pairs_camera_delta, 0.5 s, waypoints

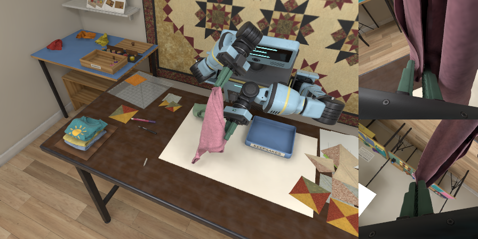R 138 -120 802, -52 85 -10, 74 51 44, 3. L 179 65 917, -51 85 -16, -55 -18 81, 14. Base. Camera 900, -1 -74 -68

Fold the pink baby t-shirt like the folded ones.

R: position x=+0 y=+0 z=+0 rotation rx=+0.0 ry=+0.0 rz=+0.0 grip=+3 | L: grip=-14
